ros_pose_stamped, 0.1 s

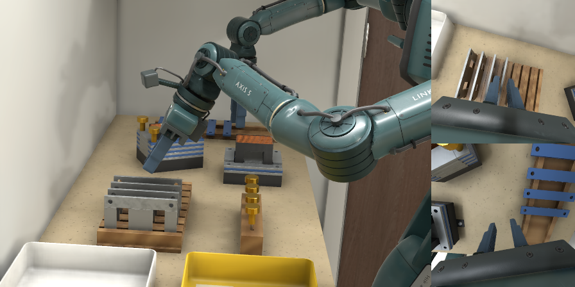R 349 -466 69, 0 0 -100, 14 -99 0, 30. L 574 -55 116, 49 -9 -87, -17 -99 0, 17. Base. Camera 646 1118 553, -15 -94 -32, -99 14 5
right_pose: {position: {x: 0.3494, y: -0.4659, z: 0.0693}, orientation: {x: -0.998, y: -0.068, z: -0.002, w: 0.002}}
right_gripper: {position: 0.0297}
left_pose: {position: {x: 0.5736, y: -0.0553, z: 0.1165}, orientation: {x: 0.963, y: -0.081, z: 0.257, w: 0.023}}
left_gripper: {position: 0.0169}
base: {forward: 0.0000, left: 0.0000, turn_left: 0.000}

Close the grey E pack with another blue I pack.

right_pose: {position: {x: 0.3530, y: -0.4923, z: 0.0672}, orientation: {x: -0.961, y: -0.275, z: 0.000, w: 0.000}}
left_pose: {position: {x: 0.5735, y: -0.0556, z: 0.1166}, orientation: {x: 0.963, y: -0.081, z: 0.257, w: 0.024}}
base: {forward: 0.0001, left: 0.0000, turn_left: 0.000}
